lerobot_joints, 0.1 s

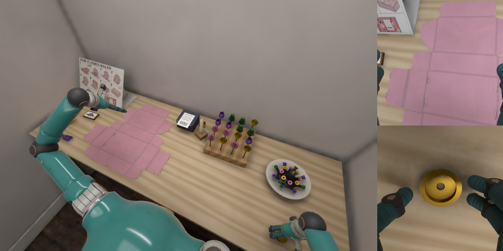R joints 107 129 -93 126 101 -73 -88, 320 -477 29, -1 0 -100, -28 96 0, 61, tips 0 -40 145, 12 38 146, -12 39 147. L joints 32 98 44 114 -98 106 -63, 457 465 302, 60 23 -77, 8 -97 -23, 126, tips 0 75 145, 12 -74 147, -12 -74 147. Torso joints 369. Base. Camera 53 -178 898, 57 29 -76, 43 -90 -2
{"right_j1.pos": 107.0, "right_j2.pos": 129.2, "right_j3.pos": -92.8, "right_j4.pos": 125.9, "right_j5.pos": 100.9, "right_j6.pos": -73.4, "right_j7.pos": -88.0, "right_grip.pos": 49, "right_thumb_x.pos": 0.0, "right_thumb_y.pos": -39.8, "right_thumb_z.pos": 145.1, "right_index_x.pos": 11.5, "right_index_y.pos": 38.4, "right_index_z.pos": 146.3, "right_middle_x.pos": -11.5, "right_middle_y.pos": 38.8, "right_middle_z.pos": 147.0, "left_j1.pos": 31.8, "left_j2.pos": 98.1, "left_j3.pos": 43.7, "left_j4.pos": 113.7, "left_j5.pos": -98.0, "left_j6.pos": 105.8, "left_j7.pos": -62.6, "left_grip.pos": 100, "left_thumb_x.pos": 0.0, "left_thumb_y.pos": 75.1, "left_thumb_z.pos": 145.5, "left_index_x.pos": 11.5, "left_index_y.pos": -74.1, "left_index_z.pos": 146.5, "left_middle_x.pos": -11.5, "left_middle_y.pos": -74.1, "left_middle_z.pos": 146.5, "t1.pos": 369.1, "forward.pos": 0.0, "left.pos": 0.0, "turn_left.pos": 0.0}

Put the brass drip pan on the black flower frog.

{"right_j1.pos": 106.1, "right_j2.pos": 128.7, "right_j3.pos": -93.8, "right_j4.pos": 126.1, "right_j5.pos": 100.0, "right_j6.pos": -71.6, "right_j7.pos": -87.8, "right_grip.pos": 49, "right_thumb_x.pos": 0.0, "right_thumb_y.pos": -40.3, "right_thumb_z.pos": 145.1, "right_index_x.pos": 11.5, "right_index_y.pos": 38.0, "right_index_z.pos": 146.5, "right_middle_x.pos": -11.5, "right_middle_y.pos": 39.3, "right_middle_z.pos": 147.3, "left_j1.pos": 31.8, "left_j2.pos": 98.1, "left_j3.pos": 43.8, "left_j4.pos": 113.7, "left_j5.pos": -98.0, "left_j6.pos": 105.8, "left_j7.pos": -62.6, "left_grip.pos": 100, "left_thumb_x.pos": 0.0, "left_thumb_y.pos": 75.2, "left_thumb_z.pos": 145.4, "left_index_x.pos": 11.5, "left_index_y.pos": -74.1, "left_index_z.pos": 146.5, "left_middle_x.pos": -11.5, "left_middle_y.pos": -74.1, "left_middle_z.pos": 146.5, "t1.pos": 369.1, "forward.pos": 0.0, "left.pos": -0.1, "turn_left.pos": 0.0}
